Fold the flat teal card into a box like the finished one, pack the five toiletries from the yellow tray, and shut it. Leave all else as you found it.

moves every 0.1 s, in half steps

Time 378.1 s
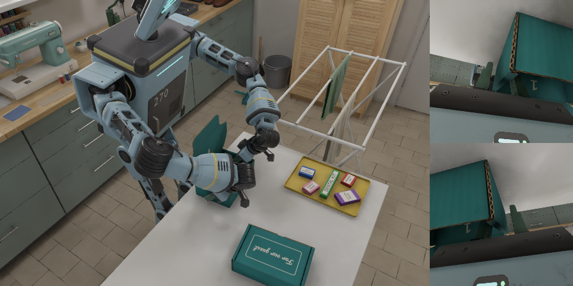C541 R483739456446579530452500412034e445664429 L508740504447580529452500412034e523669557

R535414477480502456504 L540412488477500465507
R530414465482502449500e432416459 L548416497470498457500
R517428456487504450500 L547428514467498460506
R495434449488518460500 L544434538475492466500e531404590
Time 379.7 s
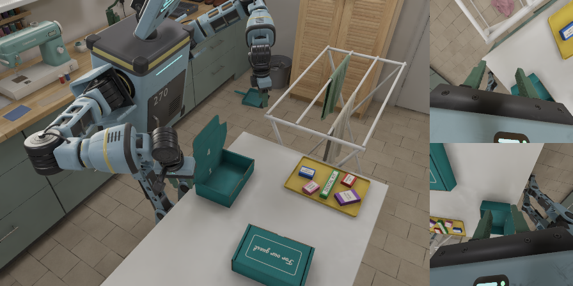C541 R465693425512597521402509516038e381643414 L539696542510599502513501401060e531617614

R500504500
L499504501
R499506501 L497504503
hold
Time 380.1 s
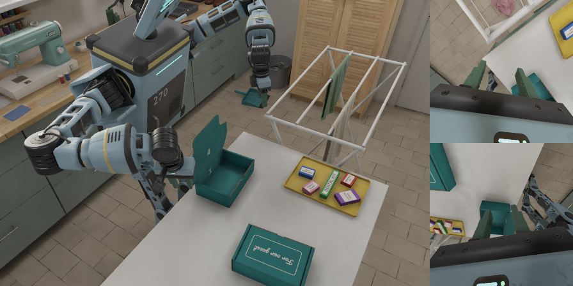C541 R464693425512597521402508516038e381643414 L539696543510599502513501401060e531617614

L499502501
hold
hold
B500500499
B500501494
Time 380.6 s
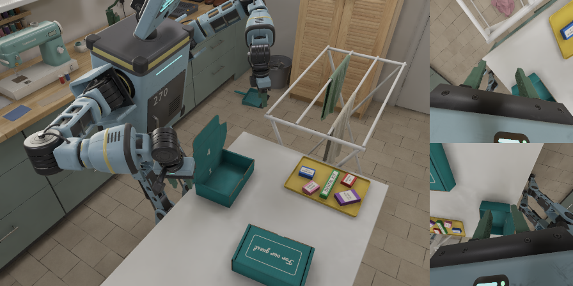C541 R464693425512597521402508516038e381643414 L539696542510599502513501401060e531617614

B499503485
B499505474
B499508464
B499510454
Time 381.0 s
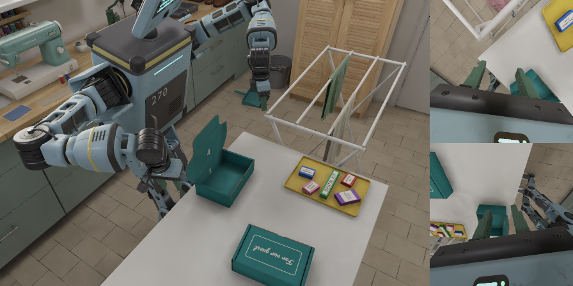C541 R454693424513597520403508525038e372643419 L538696535510599502504501400060e536617608

B499511445
B499512438
B499513432
B499515427
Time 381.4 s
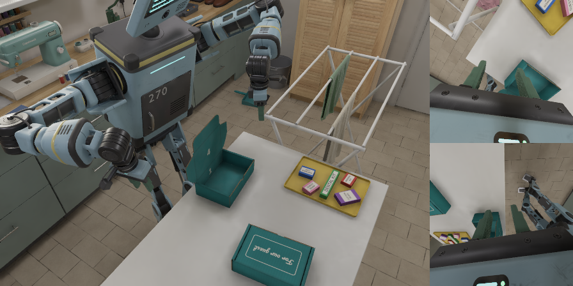C541 R431693425517597517410508543038e350643435 L535696517510599500485501401060e546617591

B499516423
B499516421
B499516420
B499516420
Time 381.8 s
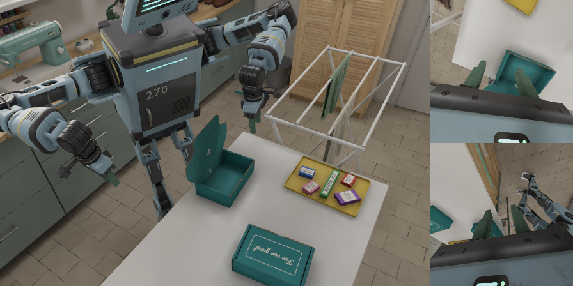C541 R404693433521597512423508563038e328643461 L527696498510600498462501408060e555617566

B499515422
B499515424
B499514429
B499513435
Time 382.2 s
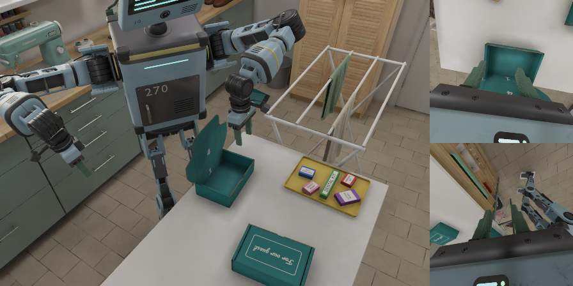C541 R380693446523597508439508578038e312643490 L514696481509600495442501418060e557617542

B499512442
B499510450
B499508458
B499506468
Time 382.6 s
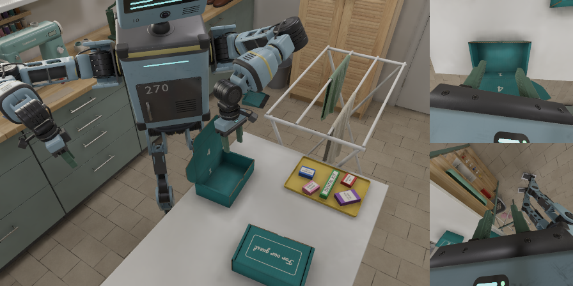C541 R367693456524597504450508586038e306643512 L505696473508600494431501427060e556617525

B500504479
B500502490
hold
hold
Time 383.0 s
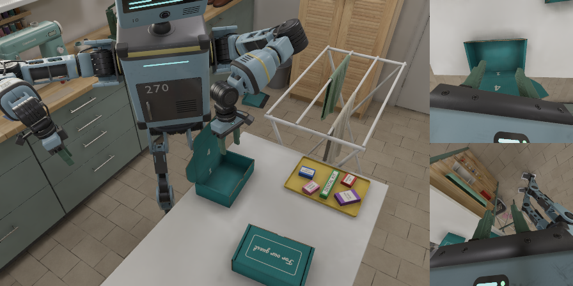C541 R365693458524597504453508588038e305643518 L503696471508600494429501429060e555617520

hold
hold
R500510500e499516496 L500510500e505520493
R501528499503500500500e498548489 L500530500503500500500e521560481
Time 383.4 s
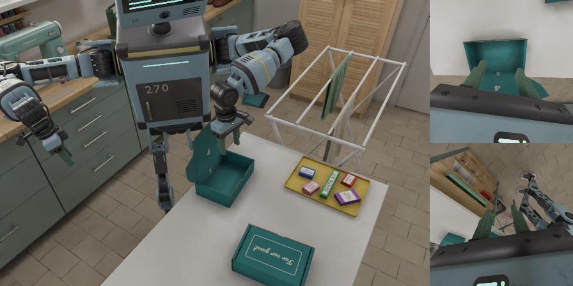C541 R365695458524597504453508588038e305644517 L503698471508599494429502429060e555619520

R500548500504500502500e497580484 L500550500506500500500e533600471
R500554500503500500500e495588488 L500556500e536616471
R499548499e495578494 L499548499e531608478
R500542500e495568494 L499542501e524598482
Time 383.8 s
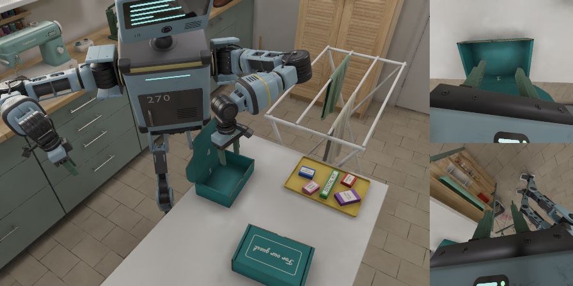C541 R365707458524597506453506588038e304661515 L503710471508600496429503429060e562641514

R500536500497500500500e496566496 L500536500e521594484
R500534500e496568496 L500534500497500500500e516598485
R500528500497500500500e498566494 L500528500e514598485
R500514500e500556494 L500516500497500500500e508586488
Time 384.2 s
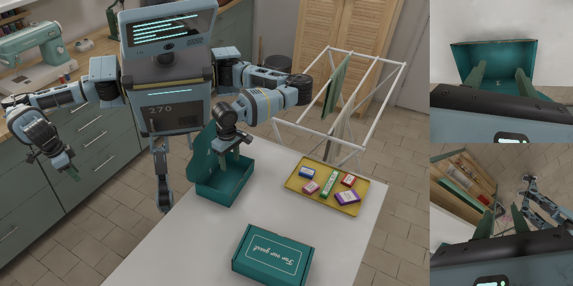C541 R365714458523597504453507588038e303676514 L503717471508600495429502429060e566662511

R500500500e502532496 L500500500e502554490
Le499522496
hold
hold
hold
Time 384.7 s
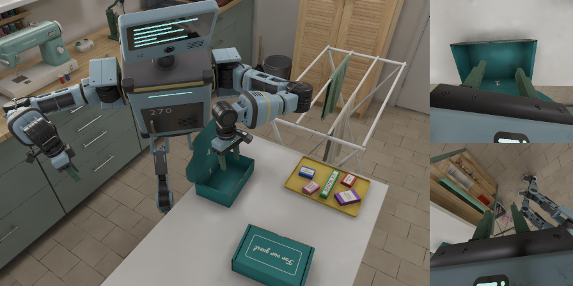C541 R365713458524597504453508588038e303680513 L503716471508599494429501429060e566670509

L531508499503516500497
L565512498503530500493
L595516499504540502500
L611518498506548500493
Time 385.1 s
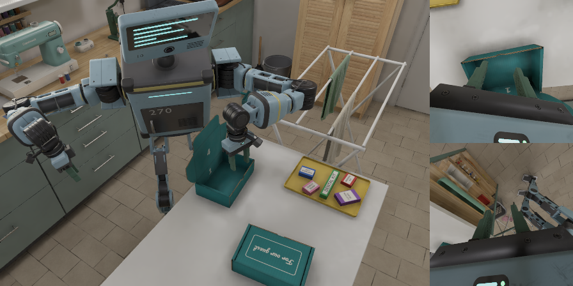C541 R365713458524597504453508588038e303680513 L515718471507600495417503444053e573672518

L622520496506554500500e549512582
L628522496506558500500e542504583
L631520497504560502500
L631518497504560502500
